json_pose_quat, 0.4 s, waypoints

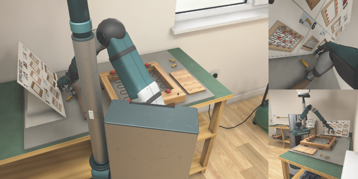R 371 493 59, 19 -1 -98, 34 94 6, 43, tips 16 8 120, 16 88 123, 6 43 74. Base. Camera -540 -33 830, 78 14 -61, 17 -99 -1
{"arm": {"position": [0.371, 0.493, 0.059], "rotation": [0.097, 0.174, 0.980, 0.012], "gripper": 0.043, "thumb": [0.016, 0.008, 0.120], "index": [0.016, 0.088, 0.123], "middle": [0.006, 0.043, 0.074]}, "base": [0.000, 0.000, 0.000]}

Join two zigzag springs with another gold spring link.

{"arm": {"position": [0.371, 0.494, 0.054], "gripper": 0.018, "thumb": [0.017, 0.025, 0.106], "index": [0.017, 0.070, 0.108]}, "base": [0.000, 0.000, 0.001]}
